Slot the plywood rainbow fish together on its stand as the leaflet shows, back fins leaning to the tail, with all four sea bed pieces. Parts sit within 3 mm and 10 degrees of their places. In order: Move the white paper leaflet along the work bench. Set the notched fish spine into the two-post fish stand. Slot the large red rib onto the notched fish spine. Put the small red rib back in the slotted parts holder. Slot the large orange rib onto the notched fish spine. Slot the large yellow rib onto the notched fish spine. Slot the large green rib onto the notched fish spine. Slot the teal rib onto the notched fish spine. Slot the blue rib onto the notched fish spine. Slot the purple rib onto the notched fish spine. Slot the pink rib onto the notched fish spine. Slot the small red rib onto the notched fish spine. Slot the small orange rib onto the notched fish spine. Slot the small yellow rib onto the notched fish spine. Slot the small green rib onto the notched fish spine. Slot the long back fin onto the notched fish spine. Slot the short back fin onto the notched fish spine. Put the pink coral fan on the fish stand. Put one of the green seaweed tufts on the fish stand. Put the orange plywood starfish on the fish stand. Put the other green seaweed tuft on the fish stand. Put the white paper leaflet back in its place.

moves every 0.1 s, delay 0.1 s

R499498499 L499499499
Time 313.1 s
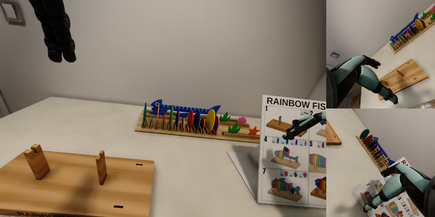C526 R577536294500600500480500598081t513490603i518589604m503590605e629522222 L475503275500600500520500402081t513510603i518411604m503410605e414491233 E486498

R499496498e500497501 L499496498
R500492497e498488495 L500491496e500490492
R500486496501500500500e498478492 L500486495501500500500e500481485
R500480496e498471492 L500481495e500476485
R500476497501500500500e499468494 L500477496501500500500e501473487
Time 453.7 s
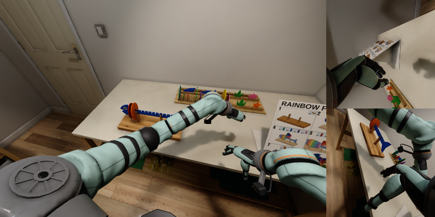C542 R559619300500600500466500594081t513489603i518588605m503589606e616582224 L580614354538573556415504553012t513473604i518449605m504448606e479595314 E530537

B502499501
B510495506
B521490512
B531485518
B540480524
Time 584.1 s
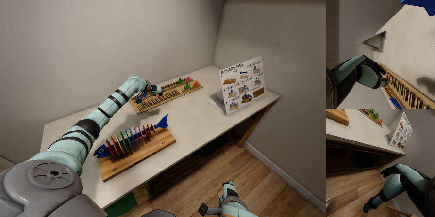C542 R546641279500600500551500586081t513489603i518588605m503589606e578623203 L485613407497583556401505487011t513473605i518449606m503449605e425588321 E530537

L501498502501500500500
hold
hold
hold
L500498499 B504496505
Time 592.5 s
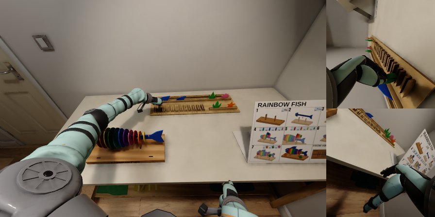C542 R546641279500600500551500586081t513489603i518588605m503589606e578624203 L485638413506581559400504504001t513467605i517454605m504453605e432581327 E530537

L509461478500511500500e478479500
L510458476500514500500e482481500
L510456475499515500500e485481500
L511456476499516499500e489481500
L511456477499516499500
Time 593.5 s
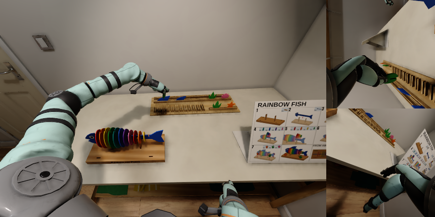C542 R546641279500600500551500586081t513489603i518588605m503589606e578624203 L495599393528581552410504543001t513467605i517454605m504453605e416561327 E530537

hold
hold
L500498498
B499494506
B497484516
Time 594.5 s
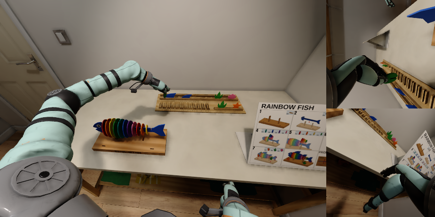C543 R547641278500600500551500586081t513489603i518588605m503589606e579623202 L496598392529581551410505543001t513467605i517454605m504454605e417560326 E530537

B492437561
R500499500 B493436562
B493438561
B493441558
B494447552
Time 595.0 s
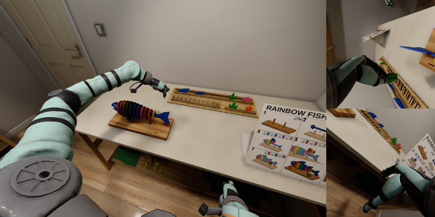C542 R547641280500600500551500586081t513489603i518588605m503589606e578623204 L495598392529581551410505543001t513467605i517454605m504454605e416561328 E530537

B494455545
B495464536
B496475525
B498486513
hold
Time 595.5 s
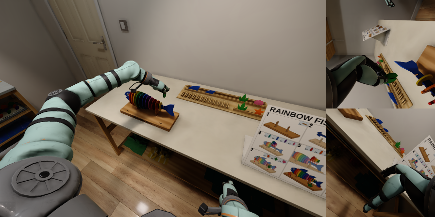C542 R546641280500600500551500586081t513489603i518588605m503589606e577624205 L495598393529581551410504543001t513467605i517454605m504454605e415561328 E530537

hold
hold
hold
hold
hold
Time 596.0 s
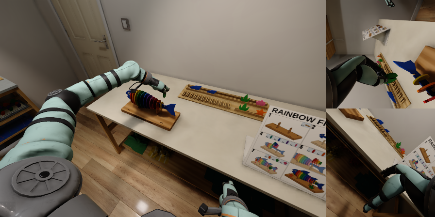C543 R547641279500600500551500586081t513489603i518588605m503589606e578623203 L495599392529581551410505543001t513467605i517454605m504454605e416560326 E530537

hold
Lt500494498m500501500
hold
hold
L499511498501503500500
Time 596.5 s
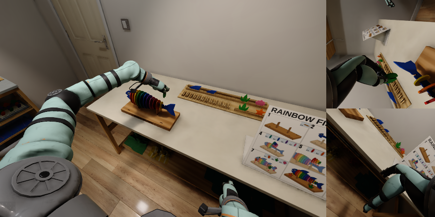C542 R546641279500600500551500586081t513489603i518588605m503589606e578623203 L495598392529581551410505543001t513467605i517454606m504453606e416560327 E530537

L498524499501506501500
L497528500501506501500
L497524499501505501500
L498513498500503501500
hold
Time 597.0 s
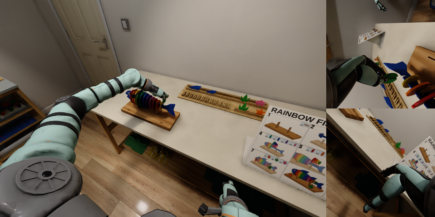C542 R546641279500600500551500586081t513489603i518588605m503589606e578623203 L494610392532581549414503551001t513467605i517454606m504453606e418568326 E530537

hold
L500502499501499498500
L500506499501499496500
L500509499501499497500
L500512499
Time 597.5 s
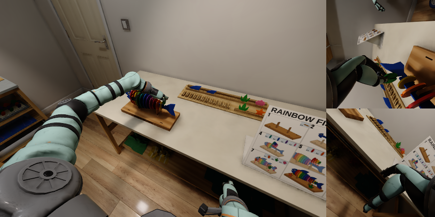C542 R546641279500600500551500586081t513489603i518588605m503589606e578623204 L494613392535580549414505551001t513467605i517454606m504453606e418570326 E530537

L500514499
L500515498500500500500
L500513498
L500511499
L500505499
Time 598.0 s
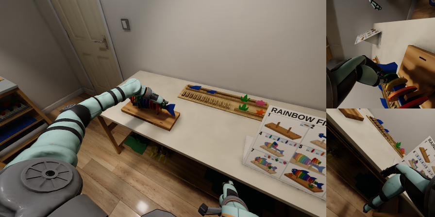C542 R546641279500600500551500586081t513489603i518588605m503589606e578623203 L494621392535579550414506551001t513467605i517454606m504453606e419575325 E530537

hold
hold
R508507494 L501498498t501496499i500503499m500502499
R517516489 Lt500499500i500501500m500501500
R525524484 Lt500501500i500499500m500499500
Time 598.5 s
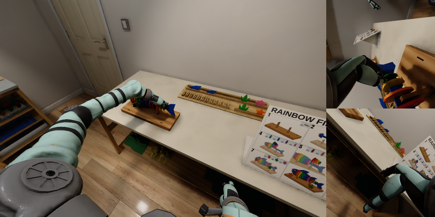C542 R548643278500600500551500586081t513489603i518588605m503589606e580623202 L494623392535579550414506551001t513467605i517454606m504453606e420576325 E530537

R530530481e537480476 L502498498t500501500i500499500m500498500
R532532480e535477476 L501497497t500502500i500498500m500497500
R531531481e528478478 L500496497t500502500i500497500m500497500
R524524485e519483484 L498494496t500504500i500495500m500496500
R517516489e512489490 L496490494e493492499
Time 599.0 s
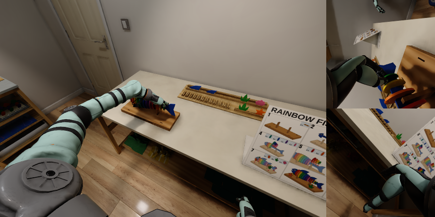C542 R563659269500600500550500586081t513489603i518588605m503589606e597612189 L494622392535579550414506551006t513470605i518452606m504451606e419576325 E530537

R508507494 L495481494i500498500m500499500e490487499
L492475497499498499500e489485499
R500499499 L484479507496489497500
L478485517493480496500t500500499
L477489520492476495500
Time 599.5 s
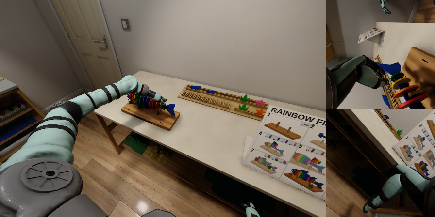C542 R568664266500600500551500586081t513489603i518588605m503589606e600609186 L489614392533580550411509544012t513473605i518449606m504448606e413569324 E530537

L479491520492474494500
L480491519492473495500
L480490518491474495500
L480490518491474494500
L480491519492473494500e499479502
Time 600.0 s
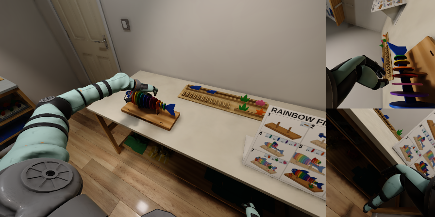C542 R568664266500600500551500586081t513489603i518588605m503589606e600609186 L477609403516586548403522494012t513473604i518449606m504449606e409563322 E530537

L480491519492473495500
L480490519491474495500
L480490519491474495500
L479490519492473495500
L479490520492473495500
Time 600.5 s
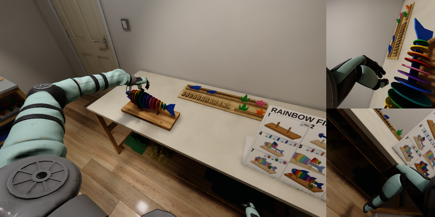C542 R568664266500600500551500586081t513489603i518588605m503589606e600609186 L465606414504593538421526444012t513473604i518449606m504449606e410552324 E530537

L479491520492475495500
L480491518494482496500
L483492515497490498500
L491495508
L497497501
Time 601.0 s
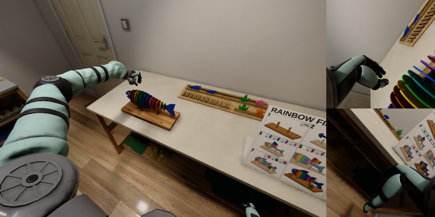C542 R568664266500600500551500586081t513489603i518588605m503589606e600609186 L454602425499596526450522416012t513473604i518449606m504449606e416549328 E530537

hold
hold
hold
hold
L501499498
R501499499 L501499498
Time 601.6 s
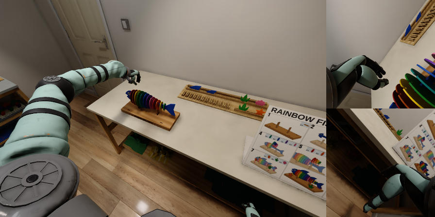C542 R568664266500600500551500586081t513489603i518588605m503589606e600609186 L453601425499596526450522416012t513473604i518449606m504449606e416549328 E530537

hold
hold
hold
B502502497
B507507486
B513514472
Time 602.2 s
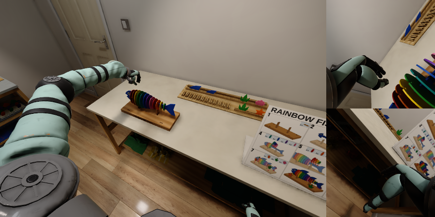C542 R568664267500600500551500586081t513489603i518588605m503589606e600609186 L453601426499596526450522416012t513473604i518449606m504449606e416549328 E530537

L500501502499500500500 B520520458
B527526447
B532530438
B534533432
L500499500 B536534430
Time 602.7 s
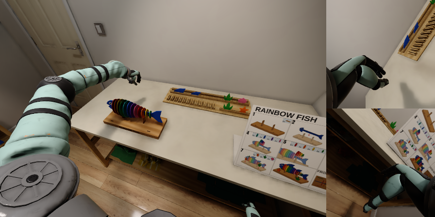C542 R568664267500600500551500586081t513489603i518588605m503589606e601609187 L454602426499597526450522416012t513473604i518449606m504449606e417550329 E530537

B536533430
B534531433
B530528440
B525524450
B518518463
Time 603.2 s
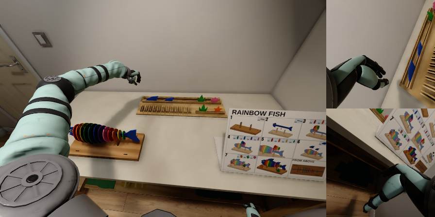C543 R568664266500600500551500586081t513489603i518588605m503589606e600609185 L453602425499597526450521416012t513473604i518449606m504449606e419549331 E530537

B511512476
B505505490
hold
hold
hold
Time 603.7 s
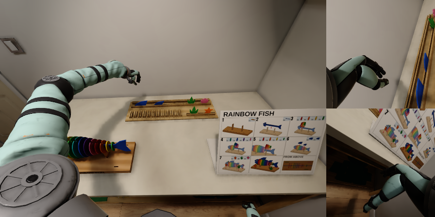C543 R568664266500600500551500586081t513489603i518588605m503589606e601609185 L453602425499597526450522416012t513473604i518449606m504449606e416549327 E530537

hold
hold
hold
hold
hold
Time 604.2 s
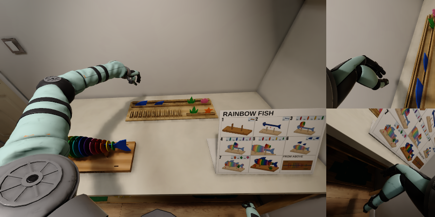C543 R568664266500600500551500586081t513489603i518588605m503589606e601609186 L453602425499597526450522416012t513473604i518449606m504449606e416549327 E530537

hold
R500500499 L501499499
R499505500e482518487 L501505499e500515501
R499513499e461538474 L500514499e497530501
R500521498500500500500e452545473 L499522499499500500500e496538501
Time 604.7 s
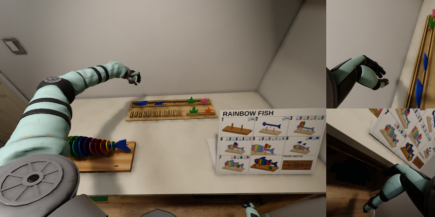C543 R567664266500600500550500586081t513489603i518588605m503589606e597612184 L453602425499597526450522416012t513473604i518449606m504449606e416551328 E530537

R501524499500500500500e450543478 L500524499e496539501
R501523499e449539483 L501522499e496536501
R501518499e450535488 L500516499501500500500e495532501
R501509499e451530493 L500506498e494527500
R501501499501500499500e458517496 L500498497501500500500e496516499
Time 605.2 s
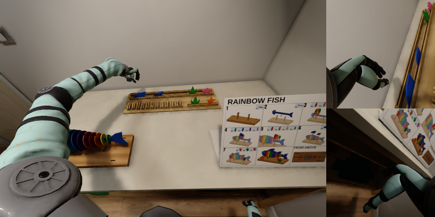C545 R564663260499600499550501587081t513489603i518588605m503589606e567620167 L449602419498597525450521416012t513473604i518449606m504449606e410557322 E530537

Re477504499 Le500506500
L500496498
hold
hold
L501509500500499500500
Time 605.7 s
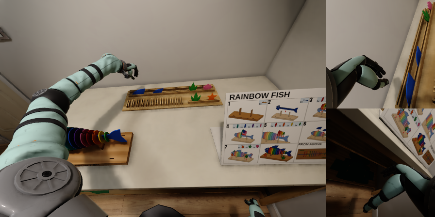C546 R564661259500600500550500587081t513489603i518588605m503589606e555621165 L448599418498597526450522416012t513473604i518449606m504449606e408558320 E530537

L501517500499496499500
L500516500497491498500
L500512499496487497500
L501509499496485497500
L501509499495484497500
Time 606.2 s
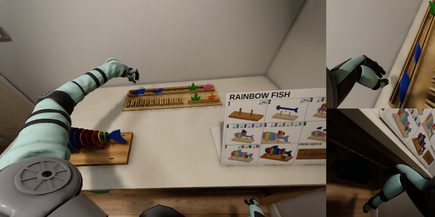C546 R564661259500600500550500587081t513489603i518588605m503589606e555621164 L448606418498598521462519410012t513473604i518449606m504449606e410561321 E530537

L501510499495484497500
L500510500495485497500
L500510500495485497500
L500510499495486497500
L501513499497491498500
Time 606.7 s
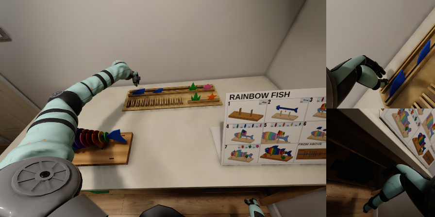C546 R564661259500600500550500587081t513489603i518588605m503589606e555621164 L448613418499599511491511401012t513473604i518449606m504449606e415564323 E530537

L500515499499496500500
L500510498
hold
hold
hold
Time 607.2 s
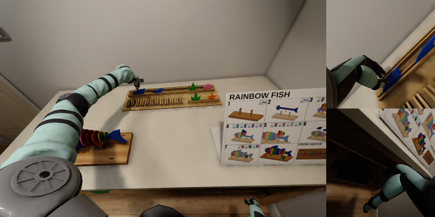C546 R564661259500600500550500587081t513489603i518588605m503589606e555621164 L448619418500600508500508400012t513473604i518449606m504449606e418567324 E530537

hold
L501507500499500500500
L501515501
L500516501
L500513500500500500500
L500506499
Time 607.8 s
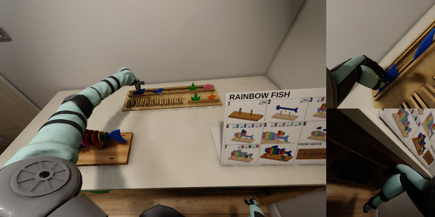C546 R564661259500600500550500587081t513489603i518588605m503589606e555621164 L448625419500600507500507400012t513473604i518449606m504449606e421569324 E530537

hold
hold
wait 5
Lt500496501i500506500m500506500
hold
Lt500495500i500507499m500506499
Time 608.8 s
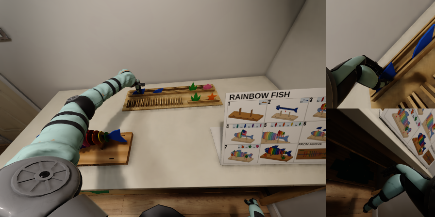C546 R564661259500600500550500587081t513489603i518588605m503589606e555621164 L448627419500600507500507400011t513473604i518449606m504449606e422570324 E530537

Lt500493499i500506499m500506499
Lm500503500
Lt500494498i500503499m500501499
hold
L500498499499500500500
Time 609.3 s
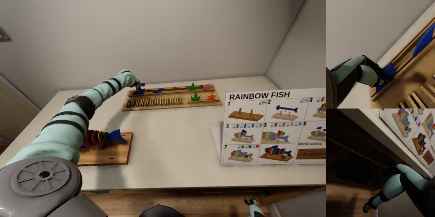C546 R564661259500600500550500587081t513489603i518588605m503589606e555621164 L448627419500600507500507400001t513469605i518455606m504455606e422570324 E530537

L500496499m500502499
L500494499
L500489498
L500483498
L500475498500502500500
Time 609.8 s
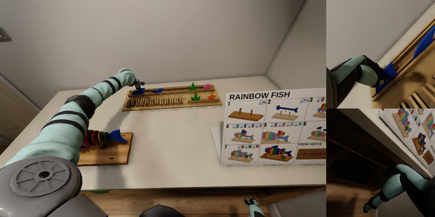C546 R564661259500600500550500587081t513489603i518588605m503589606e555621164 L448625419500600506500506400001t513468605i518455606m504455605e421569325 E530537

L500466499500506500500
L501464499500507500500
L500469498500506500500
L500479498500504500500
L500490499
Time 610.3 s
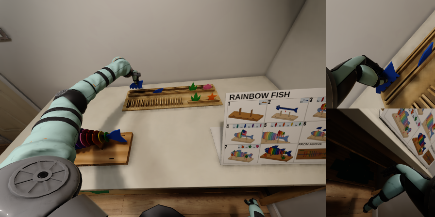C546 R564661259500600500550500587081t513489603i518588605m503589606e555621164 L448609419501600506491506401001t513468605i518455606m504455605e417563325 E530537

hold
Lt501496499
hold
B498500503
B492501514
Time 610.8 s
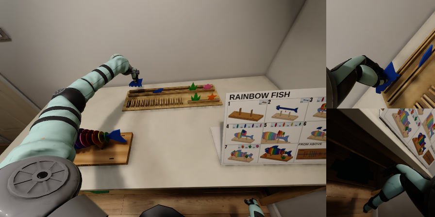C546 R564661259500600500550500587081t513489603i518588605m503589606e555621164 L448607419501600506490506401001t513468605i518455606m504455605e417562325 E530537

L500497497 B483501528
B473501542
B466501554
B461501563
B457500568
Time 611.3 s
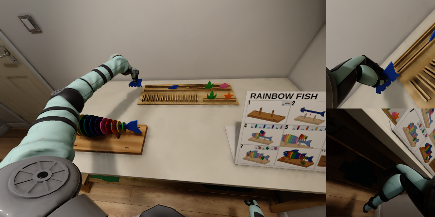C546 R563661258500600500550500587081t513489603i518588605m503589606e555621163 L447607418501600506490506401001t513469605i518455605m504455605e416562323 E530537

B456500570
B457500570
B460501566
B464501559
B470501548
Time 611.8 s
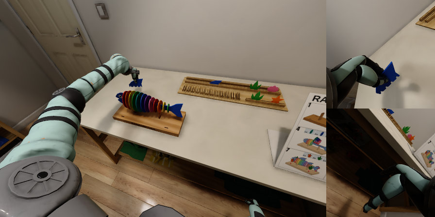C546 R564661259500600500550500587081t513489603i518588605m503589606e556621165 L448607419501600506490506401001t513469605i518455605m504455605e418562325 E530537

B478501535
B487500521
hold
hold
hold
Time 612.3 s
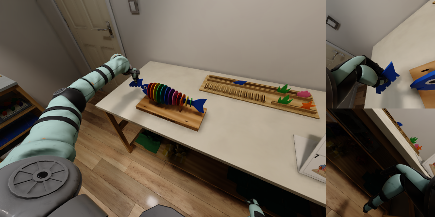C546 R564661260500600500550500587081t513489603i518588605m503589606e556622166 L449607419501600506490506401001t513469605i518455605m504455605e418562326 E530537

hold
hold
hold
hold
hold
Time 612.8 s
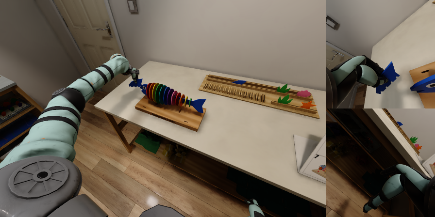C546 R564661259500600500550500587081t513489603i518588605m503589606e555621164 L448607419501600506490506401001t513469605i518455605m504455605e417562324 E530537

hold
L500498499
L500494498
L500482498
L502469497
